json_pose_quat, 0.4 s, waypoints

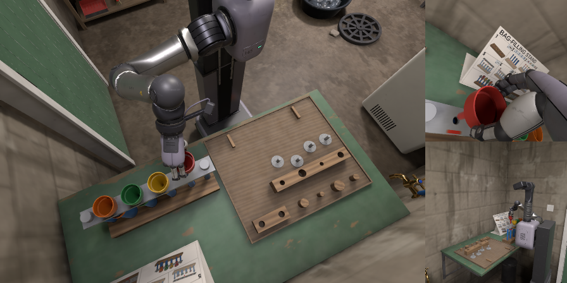R 393 -408 318, 1 1 -100, 83 -55 0, 51, tips 12 6 105, 20 70 105, 5 70 105, -9 35 47. Base. Camera 574 -400 869, -33 15 -93, 49 87 -3
{"arm": {"position": [0.393, -0.408, 0.318], "rotation": [0.001, -0.880, -0.474, -0.005], "gripper": 0.051, "thumb": [0.012, 0.006, 0.105], "index": [0.020, 0.070, 0.105], "middle": [0.005, 0.070, 0.105], "ring": [-0.009, 0.035, 0.047]}, "base": [0.000, 0.000, 0.000]}

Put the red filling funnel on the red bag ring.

{"arm": {"position": [0.388, -0.419, 0.297], "rotation": [-0.001, -0.885, -0.465, -0.003], "gripper": 0.037, "thumb": [0.014, 0.024, 0.104], "index": [0.019, 0.061, 0.104], "middle": [0.005, 0.062, 0.103]}}
